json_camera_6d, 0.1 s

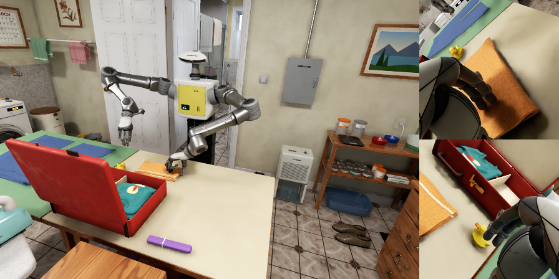R -488 12 1305, -5 94 33, 2 33 -94, 58, tips 13 14 134, 26 88 136, 7 88 135, -11 44 72. L -187 180 1213, -17 92 36, 95 26 -20, 48, tips 13 -18 134, 26 -82 136, 7 -83 135, -11 -44 71. Base. Camera 1497, 4 -92 -40
{"right": {"position": [-0.488, 0.012, 1.305], "rotation": [0.999, 0.036, 0.035, 0.021, 0.334, -0.942], "gripper": 0.058, "thumb": [0.013, 0.014, 0.134], "index": [0.026, 0.088, 0.136], "middle": [0.007, 0.088, 0.135], "ring": [-0.011, 0.044, 0.072]}, "left": {"position": [-0.187, 0.180, 1.213], "rotation": [0.274, -0.305, 0.912, 0.946, 0.256, -0.198], "gripper": 0.048, "thumb": [0.013, -0.018, 0.134], "index": [0.026, -0.082, 0.136], "middle": [0.007, -0.083, 0.135], "ring": [-0.011, -0.044, 0.071]}, "base": [0.000, 0.000, 0.000]}

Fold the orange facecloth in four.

{"right": {"position": [-0.489, 0.012, 1.305], "rotation": [0.999, 0.036, 0.035, 0.021, 0.334, -0.942], "gripper": 0.058, "thumb": [0.013, 0.014, 0.134], "index": [0.025, 0.088, 0.136], "middle": [0.007, 0.088, 0.135], "ring": [-0.011, 0.044, 0.072]}, "left": {"position": [-0.189, 0.182, 1.214], "rotation": [0.273, -0.307, 0.912, 0.945, 0.263, -0.194], "gripper": 0.030, "thumb": [0.014, -0.021, 0.134], "index": [0.026, -0.077, 0.136], "middle": [0.007, -0.078, 0.135], "ring": [-0.011, -0.044, 0.072]}, "base": [0.000, 0.000, 0.000]}
